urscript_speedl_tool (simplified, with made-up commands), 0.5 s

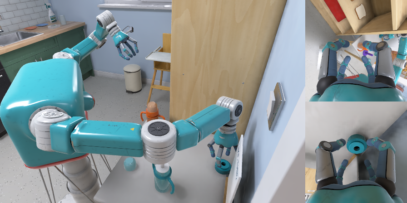R 252 604 492, 2 98 -20, 78 -15 -61, 68, tips 0 -40 123, 41 0 123, 0 41 123, -41 0 123. L -117 359 975, 58 77 -27, 80 -60 0, 46, tips 0 29 123, 30 0 123, 0 -30 123, -29 0 123. Base. Camera 657, -2 56 83, 100 3 0

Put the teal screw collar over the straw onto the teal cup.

right: speedl(in_tool([0.006, -0.004, 0.058, 0.00, 0.00, 0.00]), a=5)
right: rq_move(173)
right: set_thumb([0.000, 0.017, 0.000])
right: set_index([-0.015, 0.000, 0.000])
right: set_middle([0.000, -0.015, 0.000])
right: set_ring([0.017, 0.000, 0.000])
left: speedl(in_tool([0.000, 0.000, 0.000, 0.00, 0.00, 0.00]), a=5)
left: rq_move(162)
left: set_thumb([0.000, 0.000, 0.000])
left: set_index([0.000, 0.000, 0.000])
left: set_middle([0.000, 0.000, 0.000])
left: set_ring([0.000, 0.000, 0.000])
set_base([0.000, 0.000, 0.000])
